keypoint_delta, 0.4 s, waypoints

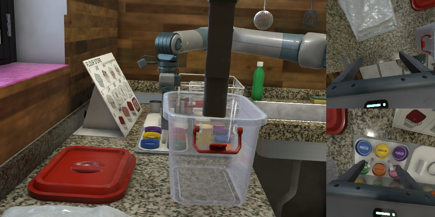R 21 313 1157, 1 100 0, 4 0 100, 108. L 69 82 444, 0 100 0, 14 0 99, 128. Base. Camera 392, 1 23 97, 100 -4 0

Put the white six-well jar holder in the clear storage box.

R501500501498499529498500467 L500500500500500500500500500 B500500500
